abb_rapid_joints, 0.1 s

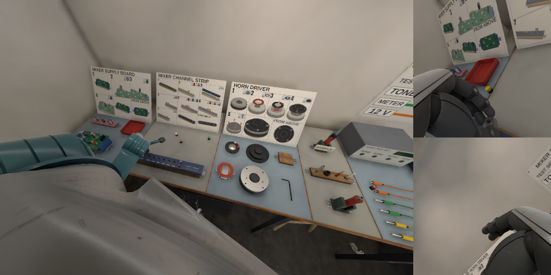R joints 9 44 20 106 121 -59 36, 438 -300 449, 0 100 10, 100 0 2, 96, tips 15 -12 123, 21 106 124, 4 106 125. L joints -27 16 26 127 -13 -80 66, 248 518 89, 10 12 -99, -24 -96 -14, 13, tips 15 -31 125, 24 -58 126, 7 -59 125. Torso joints 429. Base. Head 35 50. Camera 96 44 641, 53 37 -77, 57 -82 0
T_ROB_R: MoveAbsJ [9.4,43.9,20.2,105.8,121.3,-58.8,36.5], vmax, fine, tool0;
T_ROB_R: g_MoveTo 96.0;
T_ROB_R: Set_thumb [15.0,-12.0,123.1];
T_ROB_R: Set_index [21.2,105.6,124.3];
T_ROB_R: Set_middle [4.0,106.3,125.3];
T_ROB_L: MoveAbsJ [-27.0,16.2,26.1,126.8,-12.5,-80.0,65.9], vmax, fine, tool0;
T_ROB_L: g_MoveTo 12.5;
T_ROB_L: Set_thumb [15.2,-31.0,124.7];
T_ROB_L: Set_index [24.3,-58.4,125.9];
T_ROB_L: Set_middle [6.8,-58.5,125.3];
Set_torso [428.7];
Set_base [0.0,0.0,0.0];
Set_head [35.0,50.0];

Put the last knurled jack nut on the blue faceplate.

T_ROB_L: MoveAbsJ [-25.5,17.7,30.4,123.1,-5.2,-85.8,63.2], vmax, fine, tool0;
T_ROB_L: g_MoveTo 0.3;
T_ROB_L: Set_thumb [16.0,-38.4,122.6];
T_ROB_L: Set_index [23.3,-54.0,124.5];
T_ROB_L: Set_middle [6.6,-55.6,124.2];
Set_head [35.1,50.0];
